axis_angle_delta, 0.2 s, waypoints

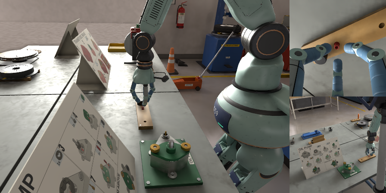R 383 -78 60, 0 0 -100, 79 61 0, 27, tips 0 -21 147, 19 11 147, -19 11 147. Base. Camera 416 678 456, -5 -89 -45, -100 4 2

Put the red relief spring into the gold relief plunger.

position: 0.0 0.0 -0.1; rotation: -0.75 -0.47 -0.46 0.2; gripper: 2.7; thumb: 0.0 0.0 0.0; index: 0.0 0.1 0.0; middle: 0.0 0.0 0.0
base: 0.0 0.0 0.0
